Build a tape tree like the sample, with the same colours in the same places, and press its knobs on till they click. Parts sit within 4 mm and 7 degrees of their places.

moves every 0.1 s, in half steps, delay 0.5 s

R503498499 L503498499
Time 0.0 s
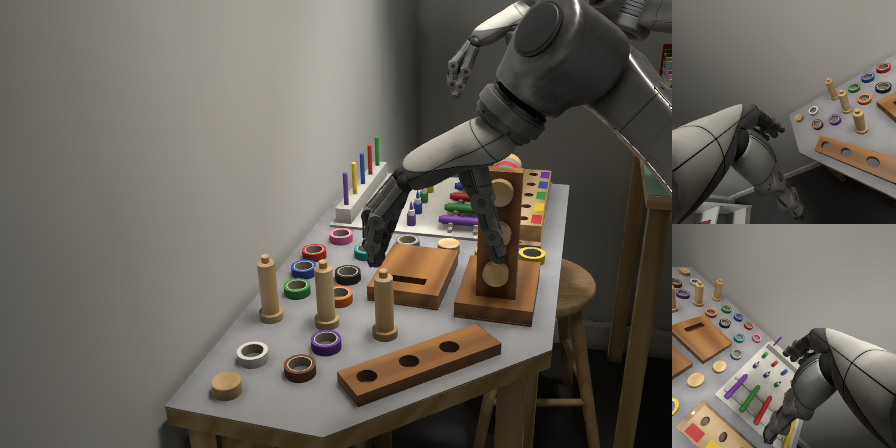C525 R568576547500600500401500515104t509490633i525612635m507613635r489613631e646554606 L528581412500600500599500485104t509510633i525388635m507387635r489387631e591562334

hold
L500498500498502504500
L496498500497508507500
L493496501495512511500
L490494502494516515500
L488492504492522520500e505518498
L483492504489528526500e507522499
L481490505485530531500e511526494
L480484507480534537500e511522494
L484480508476538542500e515524491
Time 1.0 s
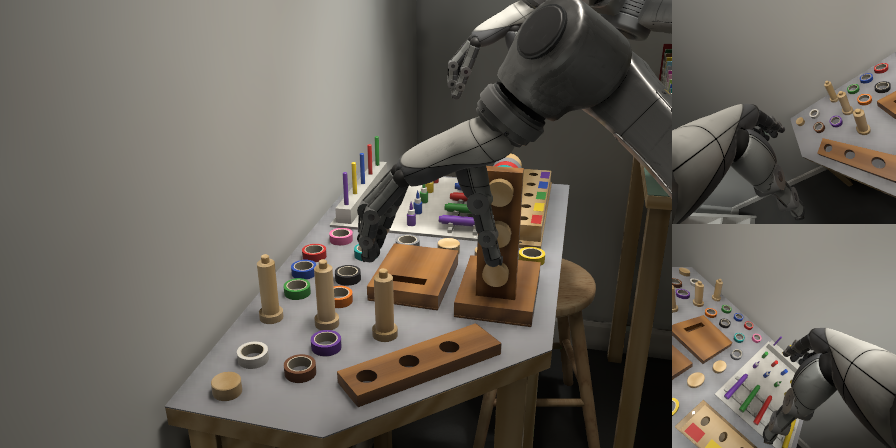C525 R568576547500600500401500515104t509490633i525612635m507613635r489613631e646554606 L526580413494600498598505479104t509510633i525388635m507387635r489387631e592562333

L485476509471542549500e516526492
L487470510464544554500e519530491
L492464514458544560500e519530491
L501456518451544566500e521530491
L510452522444544572500e524532488
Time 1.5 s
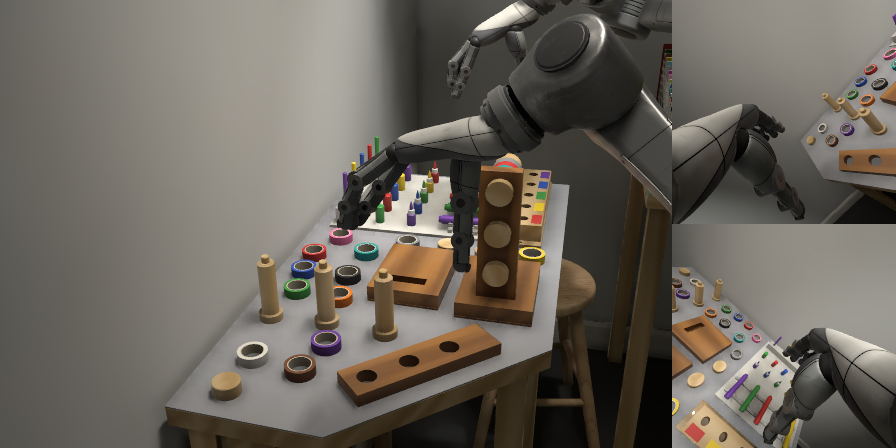C525 R568576547500600500401500515104t509490633i525612635m507613635r489613631e646554606 L520577414467594489584524452104t509510633i525388635m507387635r489387631e594567332

L520448524437542580500e527532487
L529446525431538584500e526532489
L538442524426532589500e529532488
L543442522420524593500e526526489
L544446520414514597500e523524492
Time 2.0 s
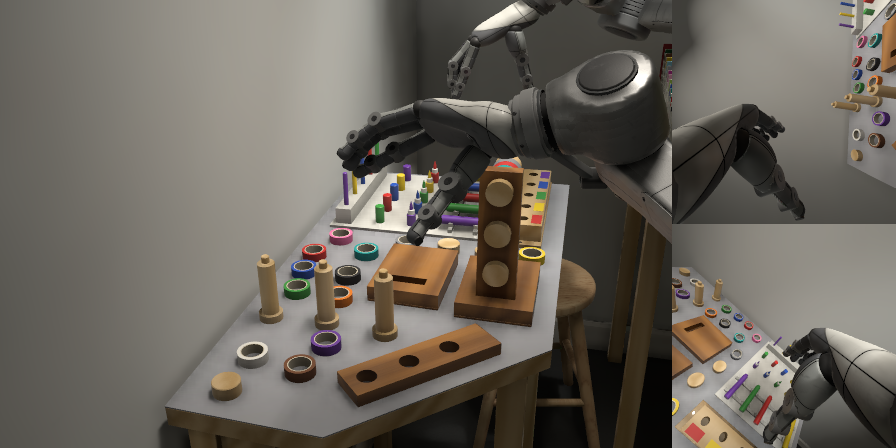C525 R568576547500600500401500515104t509490633i525612635m507613635r489613631e646554606 L516568417424563483547533418104t509510633i525388635m507387635r489387631e599573329

L539450516411504599500e518518494
L532456511408492601500e513512495
L527462507407482600500e510510498
L519470506406474602500e504504500
L510478506404466601500e500502500
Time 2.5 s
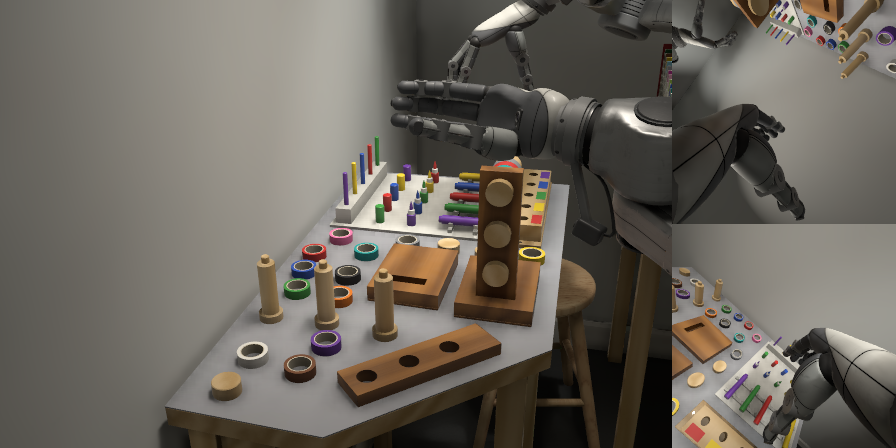C525 R568576547500600500401500515104t509490633i525612635m507613635r489613631e646554606 L523551424401485496506489401104t509510633i525388635m507387635r489387631e606580326

L505490509401460602500e497498501
L502500516397458602500e493492501
L502514527392458604500e488484502
L501532544386460608500e479470504
L501554565376470611500
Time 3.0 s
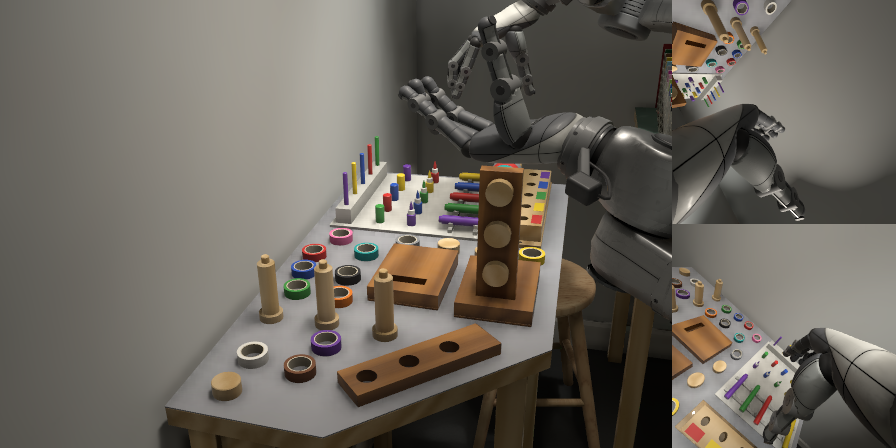C525 R568576547500600500401500515104t509490633i525612635m507613635r489613631e646554606 L532537429451421538557438446104t509510633i525388635m507387635r489387631e610582324

L502568579378490596500e453422513
L503564575399508560500e453410513
L509550562427516519500e456402517
L513534547447516493500e462400519
Re496502500 L516524535456514475500e471406518
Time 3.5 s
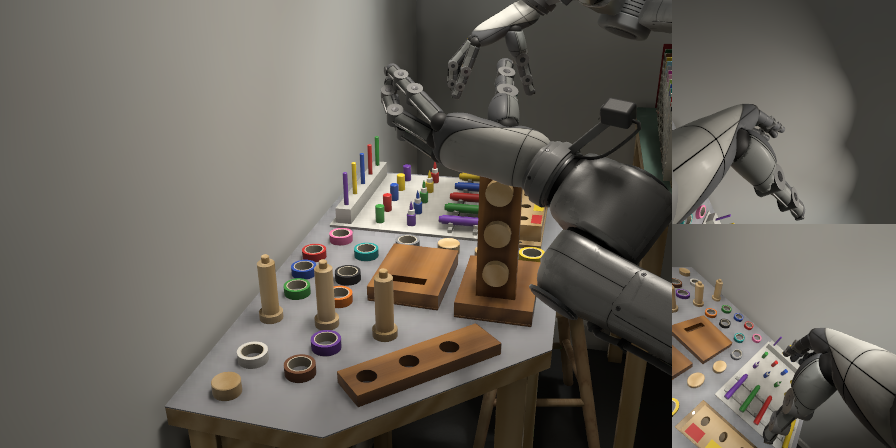C525 R568575547500600500401500515104t509490633i525612635m507613635r489613631e646554606 L534543439489463592599503513104t509510633i525388635m507387635r489387631e607577324

L513518521461508469500e479412519
L510518506461502469500e483416519
L505522493459496474500e488424519
L500528478454494481500e493428517
L496532464450492490500e498432514
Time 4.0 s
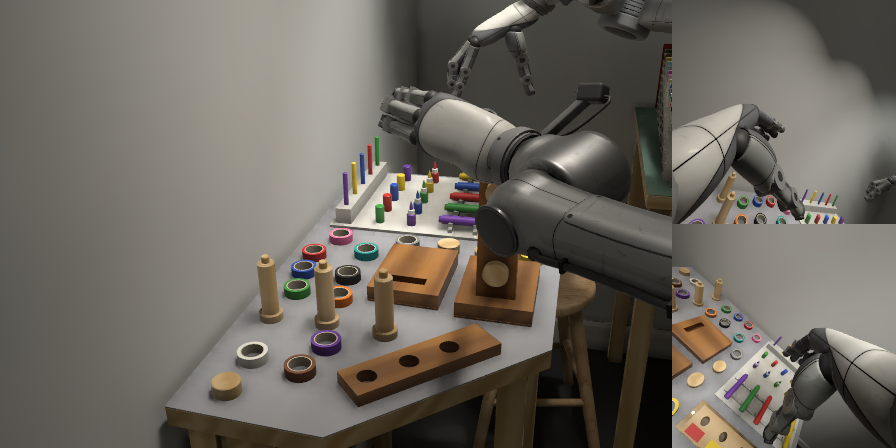C525 R568576547500600500401500515104t509490633i525612635m507613635r489613631e646554606 L535560455501532595592538487104t509510633i525388635m506387635r489387631e597555327

L492536447445492497500e500440515
L487538432440492503500e503444514
L483536421439494507500e503448514
L483530417440496508500e503454514
L484520418443498507500e504460512
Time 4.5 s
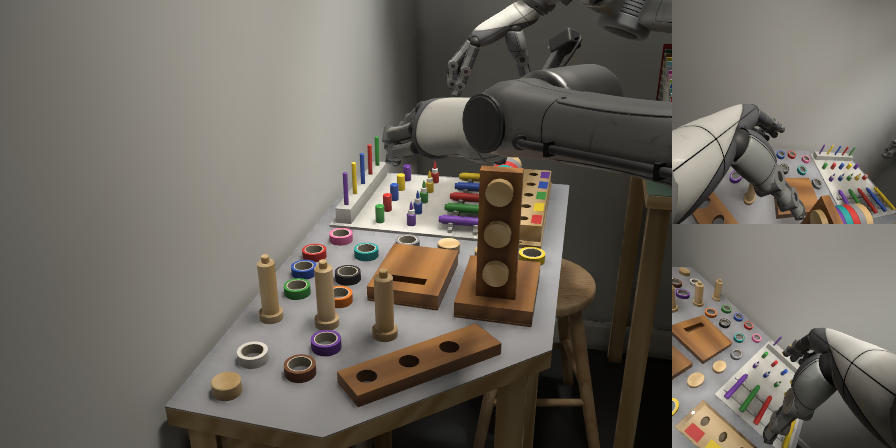C525 R568576547500600500401500515104t509490633i525612635m507613635r489613631e646554606 L536568453511562578597509479104t509510633i525388635m506387635r489387631e594534331

L485514422449498507500e502470512
L486508429456498506500e500476511
L489502437462498504500e501478507
L493498449469500502500e499484508
L496498462477500503500e499490508
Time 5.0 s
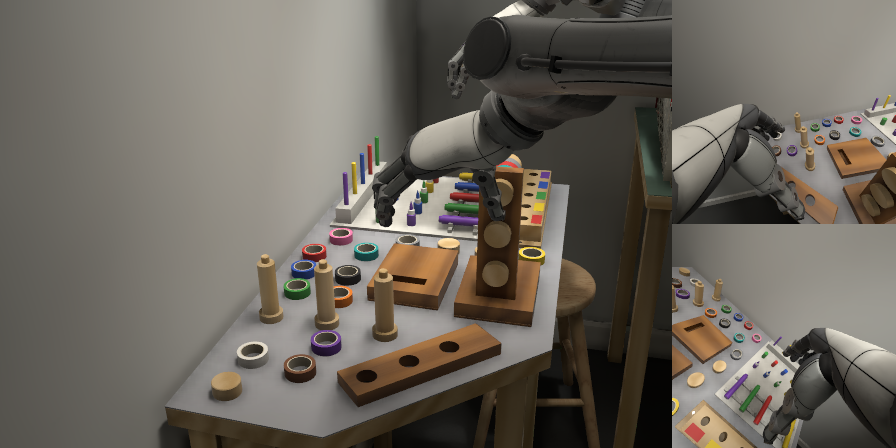C525 R568576547500600500401500515104t509490633i525612635m507613635r489613631e646554606 L532578435505590542598502483104t509510633i525388635m506387635r489387631e596520333

L499498476484500502500
L501498487
hold
hold
hold
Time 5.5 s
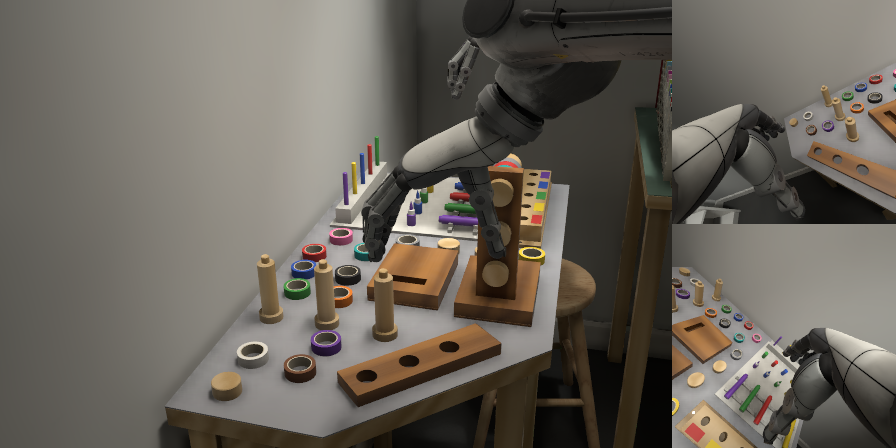C525 R568576547500600500401500515104t509490633i525612635m507613635r489613631e646554606 L528581415501600505599500484104t509510633i525388635m506387635r489387631e597513334

hold
hold
L504498500
hold
hold
L503498499
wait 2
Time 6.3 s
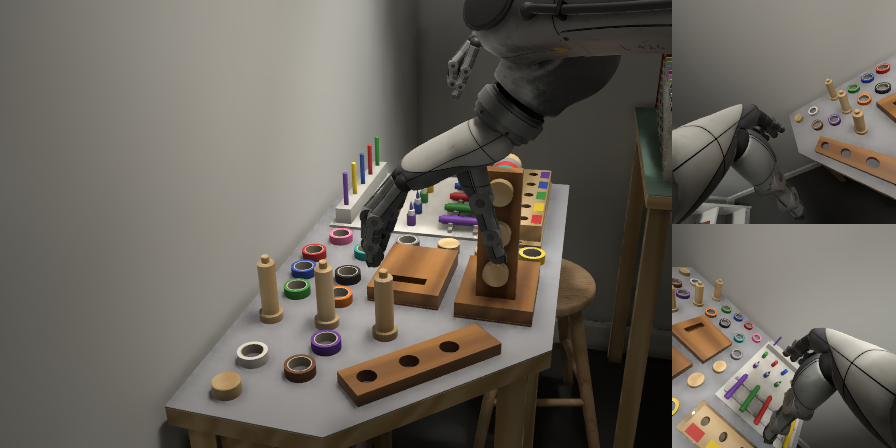C525 R568576547500600500401500515104t509490633i525612635m507613635r489613631e646554606 L528581413500600500599500484104t509510633i525388635m506387635r489387631e598512335

B505498496
B516493489
B529488480
B539483472
B545480467
B547480466
B544481468
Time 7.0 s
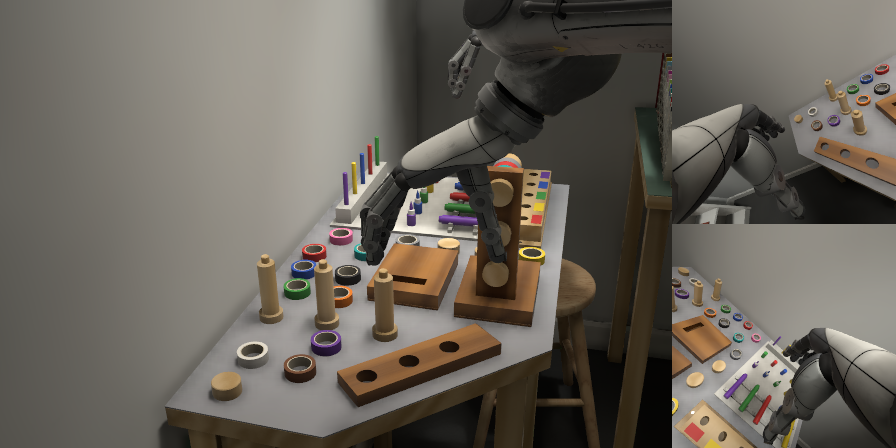C525 R568575548500600500401500516104t509490633i525612635m507613635r489613631e646554606 L527580414500600501599500484104t509510633i525388635m506387635r489387631e597512335

B537484473
B525489481
B513495490
hold
hold
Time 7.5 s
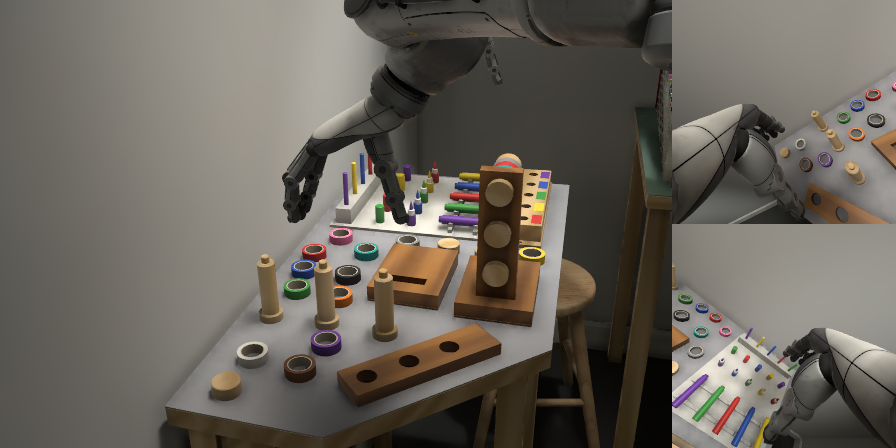C525 R558576571500600500403501525104t509490633i525612635m507613635r489613631e643554621 L506581442501600500597499475104t509510633i525388635m506387635r489387631e568512357

hold
hold
hold
hold
hold
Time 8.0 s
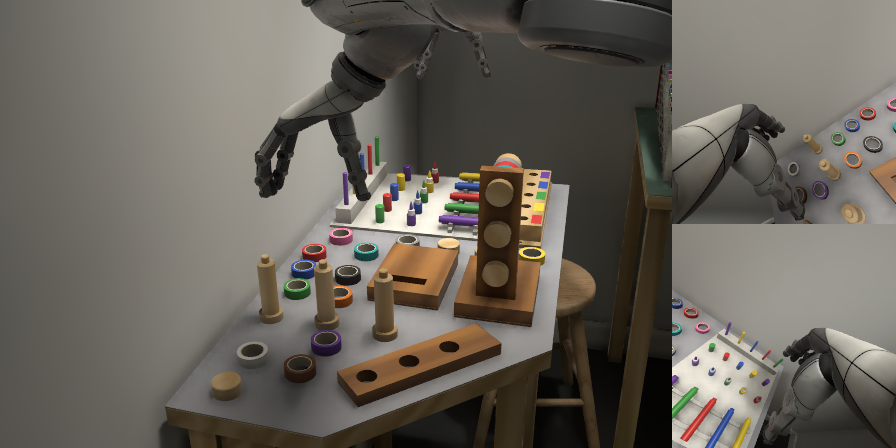C525 R556575585500600500405500531104t509490633i525612635m507613635r489613631e643554631 L496580459500600500595500469104t509510633i525388635m506387635r489387631e552512370

hold
hold
hold
hold
Lr500505501
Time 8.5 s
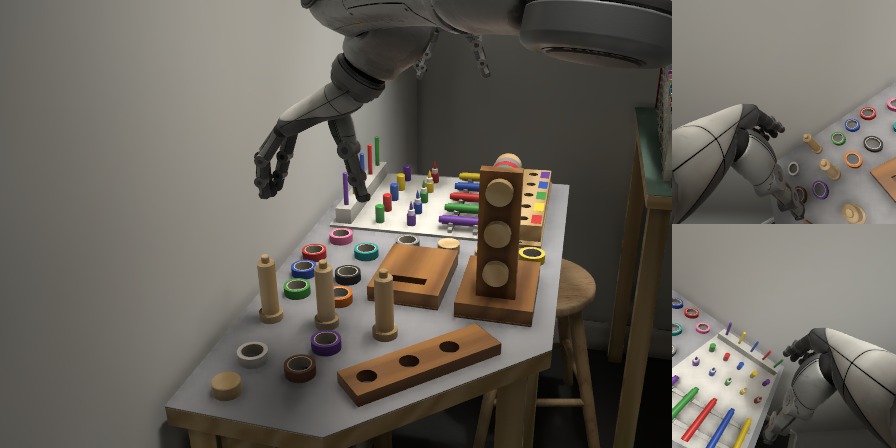C525 R556576585500600500405500531104t509490633i525612635m507613635r489613631e643554631 L495581459500600500595500469104t509510633i525388635m506387635r489387631e552512371

Lr499529498
Li501500500r499563474
Lr500560447
Lr505532450
Lr502507472
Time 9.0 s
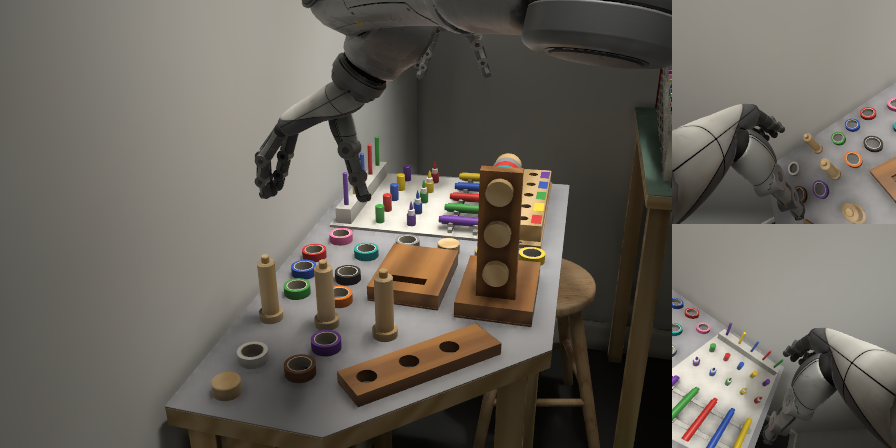C525 R556576585500600500405500531104t509490633i525612635m507613635r489613631e643554631 L496581459500600500595500469104t509510633i525388635m506387635r489387631e552512371

Lr500502491
Lr500500494
L507502505t501495501i500503501m500503500
L518512518500498500500t501492501i500507501m500506500
L533528540500496500500t502490500i500510500m500509500
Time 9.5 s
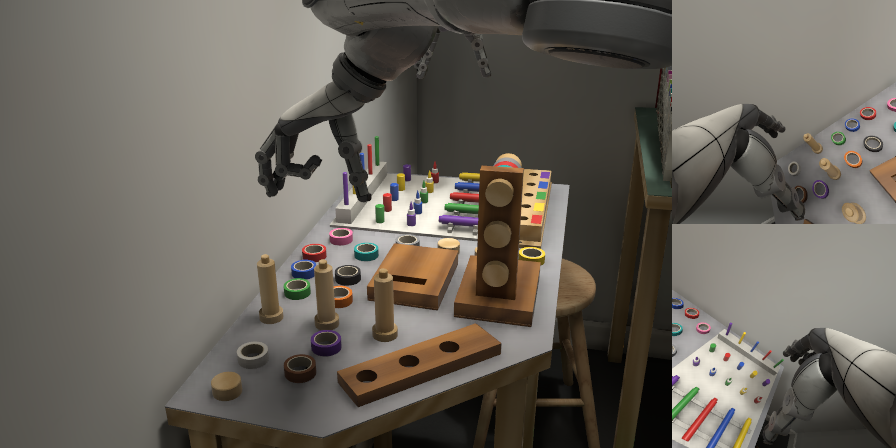C525 R556576585500600500405500531104t509490633i525612635m507613635r489613631e643554631 L496581458500600500595500469104t509510633i526388635m506387635r489457579e552512371

L551544565500494500500t502490500i500510499m500510500
L566554581500492500500t502490500i500509499m500511500
L573560591500492500500t502490500i500509500m500511500
L575562592499492502500t502490500i500510500m500511500e444514613
L575562592500492500500t502490500i500510500m500510500e448520619
